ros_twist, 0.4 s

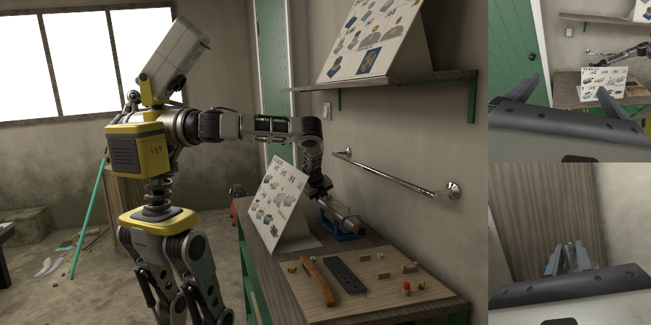R 542 -394 62, 50 -3 -86, 61 -69 38, 23. L 403 256 519, 51 -80 -30, -86 -49 -14, 110. Base. Camera -710 -820 552, 82 53 -21, 53 -84 -9

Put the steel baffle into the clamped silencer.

right_twist: {linear: {x: 0.001, y: 0.001, z: -0.002}, angular: {x: 0.01, y: -0.01, z: 0.00}}
right_gripper: {position: 0.041}
left_twist: {linear: {x: 0.000, y: 0.000, z: 0.000}, angular: {x: 0.00, y: 0.00, z: 0.00}}
left_gripper: {position: 0.110}
cmd_vel: {linear: {x: 0.000, y: 0.000}, angular: {z: 0.000}}
